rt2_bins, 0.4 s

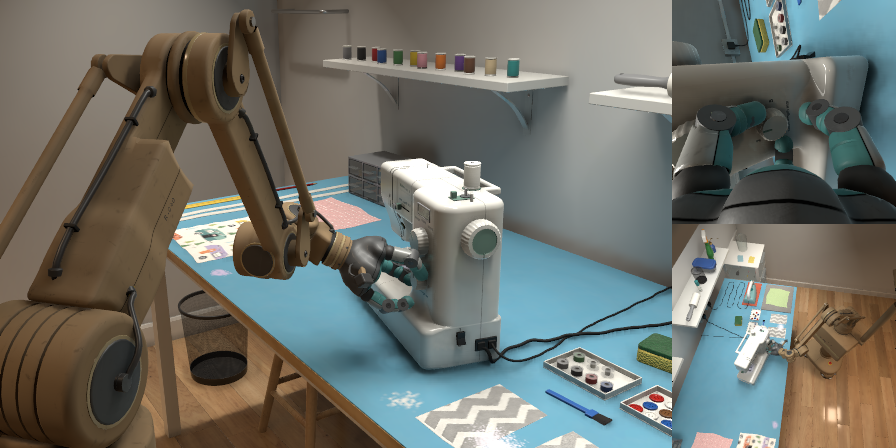R 649 -228 137, 19 -87 -46, 33 50 -80, 42, tips 0 -32 118, 25 14 120, -28 16 119. Camera -442 -365 600, 93 22 -31, 23 -97 -2

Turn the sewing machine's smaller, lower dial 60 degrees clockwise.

0 128 127 128 128 128 128 246 128 142 121 117 121 118 144 119 118
